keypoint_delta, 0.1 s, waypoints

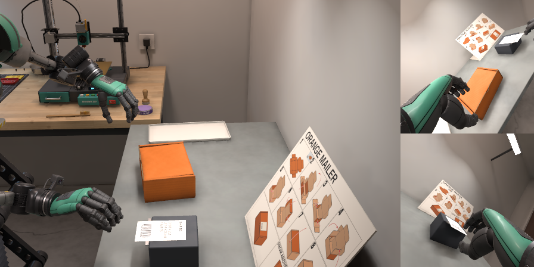R -209 621 877, 76 62 -19, 60 -79 -16, 30, tips 15 24 124, 21 69 125, 4 69 125, -13 70 121, -28 72 109. L -247 524 1268, 19 98 -6, -91 20 35, 56, tips 15 -11 125, 21 -82 125, 4 -82 125, -13 -83 121, -28 -85 109. Base. Camera 1571, 0 41 91, 100 1 0

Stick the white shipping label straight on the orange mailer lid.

R538509486502497500497504502t500500500i500500500m500499500l500500500 L499500500496500502504498498t500500500i500500500m500500500r500501500l500500500 B500500500
